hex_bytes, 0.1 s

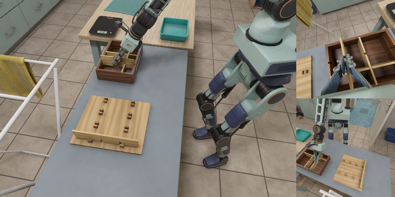R -141 642 793, -53 85 9, 16 -1 99, 5. Base. Camera 720, 2 76 65, 100 -2 0

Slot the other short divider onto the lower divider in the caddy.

7F9801818800800800FFF800800800
